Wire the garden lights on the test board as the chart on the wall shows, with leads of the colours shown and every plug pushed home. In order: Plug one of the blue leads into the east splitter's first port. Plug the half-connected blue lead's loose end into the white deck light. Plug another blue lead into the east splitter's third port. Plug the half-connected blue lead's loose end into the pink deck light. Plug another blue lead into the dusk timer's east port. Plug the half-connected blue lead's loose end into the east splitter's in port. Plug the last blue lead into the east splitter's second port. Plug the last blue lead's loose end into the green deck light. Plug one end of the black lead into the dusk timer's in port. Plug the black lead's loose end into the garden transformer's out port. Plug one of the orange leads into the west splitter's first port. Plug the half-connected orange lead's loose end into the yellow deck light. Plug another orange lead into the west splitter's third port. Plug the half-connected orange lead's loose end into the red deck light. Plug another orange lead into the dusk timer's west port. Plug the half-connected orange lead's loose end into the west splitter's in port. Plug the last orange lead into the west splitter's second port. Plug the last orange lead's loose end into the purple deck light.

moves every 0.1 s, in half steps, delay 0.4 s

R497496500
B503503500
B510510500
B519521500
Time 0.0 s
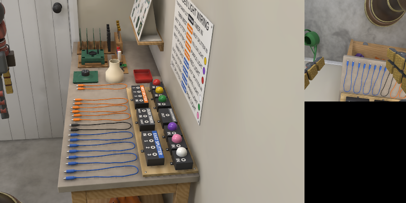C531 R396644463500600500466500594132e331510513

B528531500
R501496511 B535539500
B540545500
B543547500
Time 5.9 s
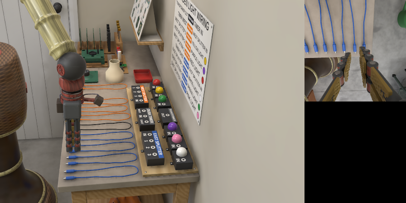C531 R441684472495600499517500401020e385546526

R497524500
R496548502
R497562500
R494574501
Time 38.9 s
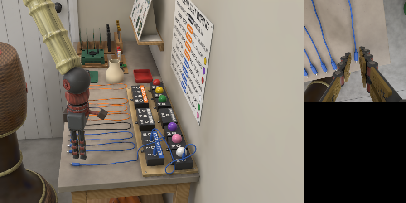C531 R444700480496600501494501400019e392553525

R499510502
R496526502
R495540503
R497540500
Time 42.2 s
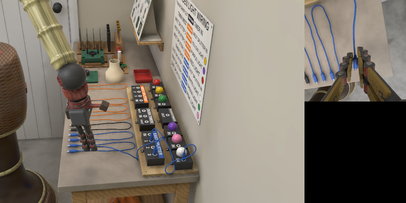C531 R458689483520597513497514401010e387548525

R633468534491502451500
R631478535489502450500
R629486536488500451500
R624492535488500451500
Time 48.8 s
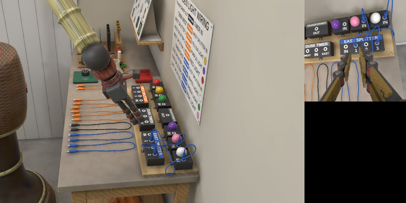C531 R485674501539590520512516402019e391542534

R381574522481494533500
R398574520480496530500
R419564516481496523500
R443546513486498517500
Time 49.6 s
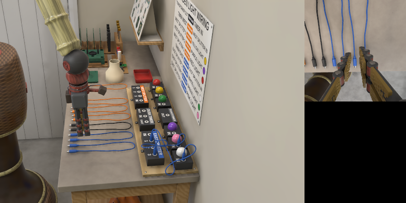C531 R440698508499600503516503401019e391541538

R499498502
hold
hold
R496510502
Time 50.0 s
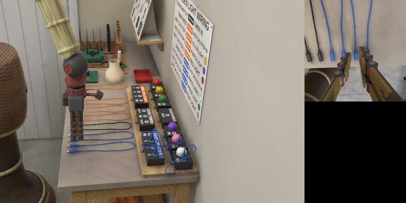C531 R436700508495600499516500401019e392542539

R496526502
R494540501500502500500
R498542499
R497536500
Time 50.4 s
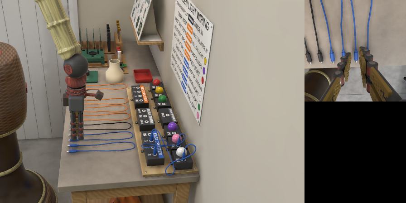C531 R436701508495600499516500401019e393543539

R497526500
R496510502
R495504503
hold
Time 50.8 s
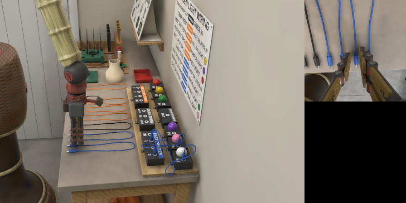C531 R436709508495600500515501401019e396549536

hold
R495504503502500501489
hold
hold
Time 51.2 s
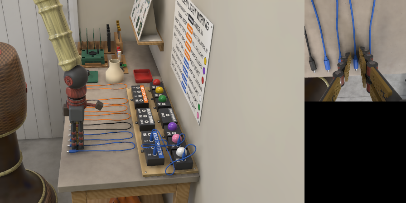C531 R436711508496600499515500401019e396550536

hold
hold
R496504505
hold
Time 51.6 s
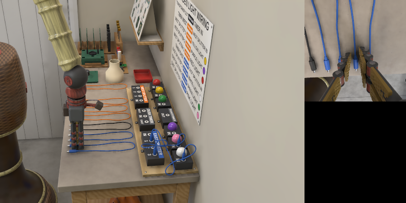C531 R436711508496600499515500401019e396550536

hold
R495502506502498501496
R495502506502498501504
R496496505
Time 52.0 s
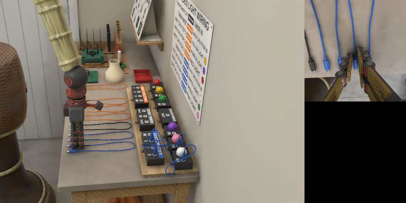C531 R436711508496600499515500401011e396550536

R496486505504500498500
R502464504508500491500
R510436503514502483500
R525420508520502475500
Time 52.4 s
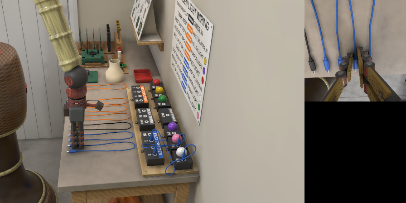C531 R436711508496600499515500401011e396550536

R544418518527502468500
R568424530527504460500
R586430537524506455500
R595440542518508450500
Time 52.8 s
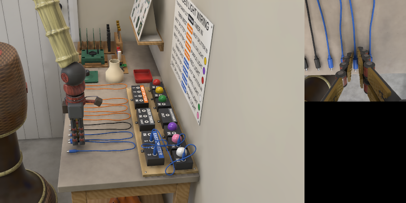C531 R438703509503600505515505401011e390542536

R597448546513508446500
R596460547506508445500
R592472549500508446500
R590484551495508447500
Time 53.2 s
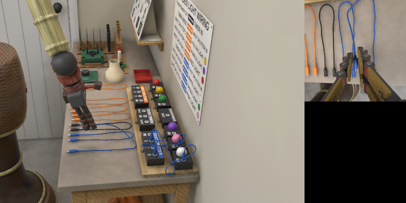C531 R452689515529593521515517403011e384538537

R591492554493508445500
R591498554492506444500
R587502551492504447500
R579510542494504451500
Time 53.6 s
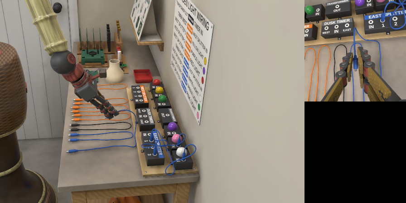C531 R472683524561576521516514402011e382544543

R568524530496504461500
R552532519499502470500
R532524511501500480500
R516512506502500488500
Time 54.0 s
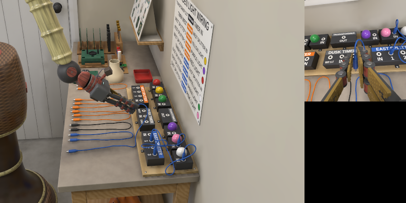C531 R490684534584551515516504401011e386560550

hold
R497498503500500497500
hold
R499498502
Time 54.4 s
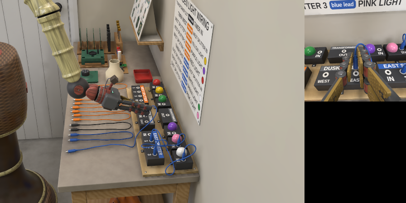C531 R500690538592536514515500401011e391573549

hold
hold
hold
R496510502498500499500
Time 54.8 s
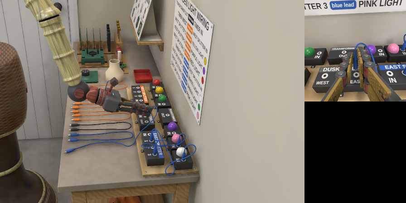C531 R501690538593534514515500401011e392574549

R497522500497500500500
R496526502
R497514500
R489506501
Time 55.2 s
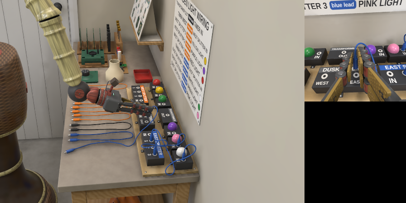C531 R501690538593534514515500401011e392574549

R483504502
R479504501
R479508501499500504500
R482514503
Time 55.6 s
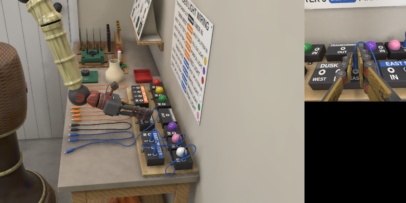C531 R501695538593534514515499401011e393578549

R486520504499500507500
R488520505
R486520504
R486520504
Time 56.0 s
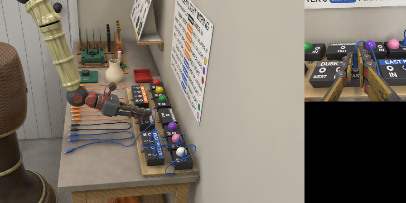C531 R499695537593533514515498401011e392578549

R489514504501500506500
R488514505
R488512505
R492506504502500504500
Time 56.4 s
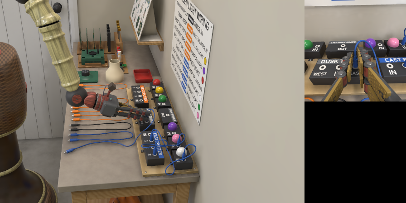C531 R498696537593534513515498401011e393578548

R496500502502500501500
R497498503
hold
hold
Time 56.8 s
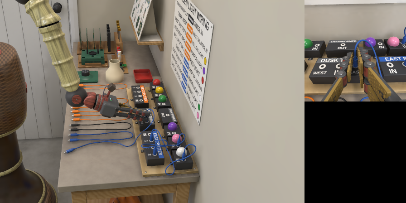C531 R498696537593534513515498401011e393578548

R497496500
hold
hold
hold
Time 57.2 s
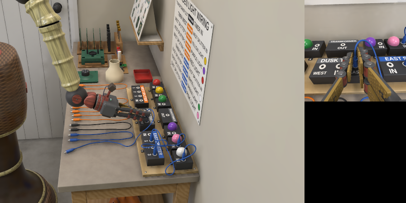C531 R498696537593535513515498401011e392578549

R496496502498500499510
R496496502498500499508
hold
hold
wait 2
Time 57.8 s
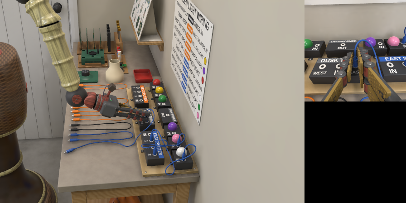C531 R498696537593534513515498401011e392578549

R494494501
R480490499503500500500
R461484497502500501500
R440472492502498504500
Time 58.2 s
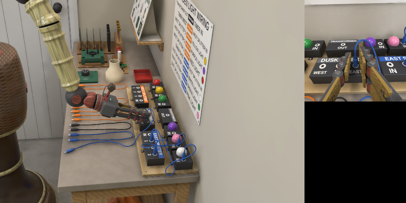C531 R498696537593534513515498401019e392578548

R428460490501494511500
R426446486501488524500
R430442484501482537500
R431448474502480545500
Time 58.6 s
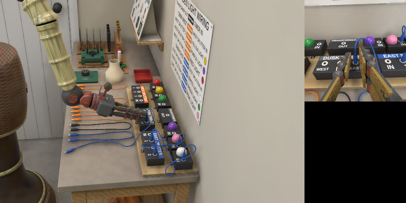C531 R491694537592536514515499401019e389574547

R427464463501478550500
R427478450501476550500
R426492445498474550500
R426502442495474550500
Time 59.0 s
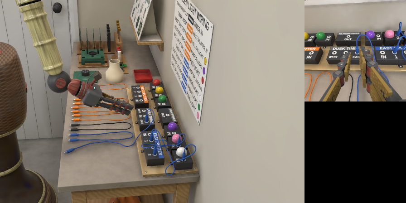C531 R477684533581554523525504403019e379554545

R425510443491474549500
R426516445488472547500
R427524448482472544500
R428530449474472544500
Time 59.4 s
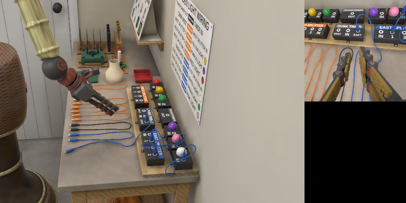C531 R462682523554577533537514408019e378542537

R430538453467474540500
R436544461462476534500
R444548467458478525500
R453542472461482519500
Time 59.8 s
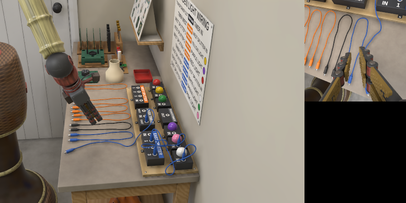C531 R448687512522593531549517415019e382541533

R462532480467486515500
R476520485477490509500
R485512493486494504500
R493504496493498502500
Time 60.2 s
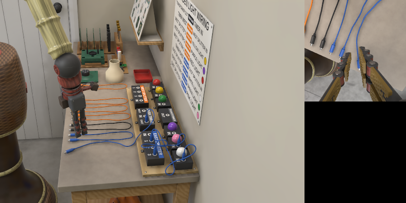C531 R436696505501600508559506420019e386542536

hold
hold
hold
R499510502500498500500
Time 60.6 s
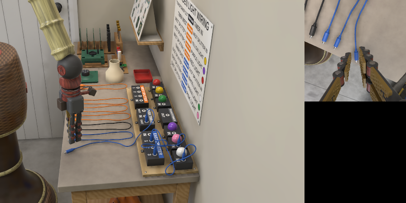C531 R433700503496600497563500422019e388543538

R498526499
R497540497
R498542496
R498536499
